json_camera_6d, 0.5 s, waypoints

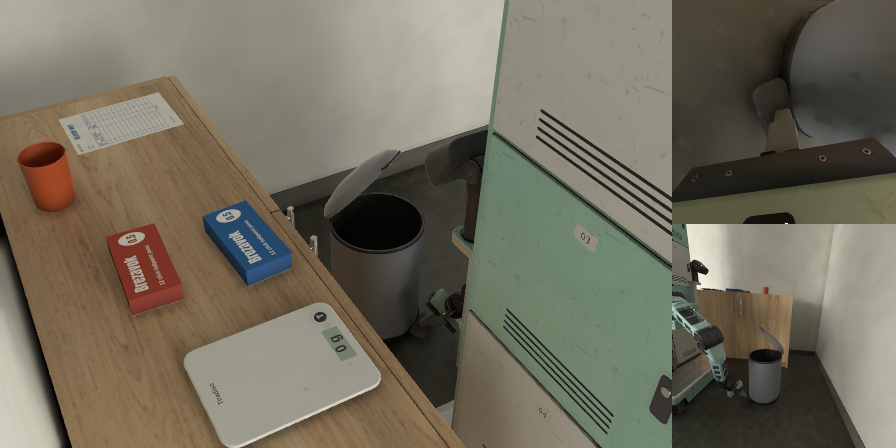R 246 271 2109, -55 40 74, -68 -73 -11, 0. Camera 1589, -2 -78 -63
{"arm": {"position": [0.246, 0.271, 2.109], "rotation": [-0.493, 0.558, -0.668, -0.678, -0.727, -0.108], "gripper": 0.000}}

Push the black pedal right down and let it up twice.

{"arm": {"position": [0.246, 0.266, 2.105], "rotation": [-0.492, 0.558, -0.668, -0.678, -0.727, -0.108], "gripper": 0.000}}
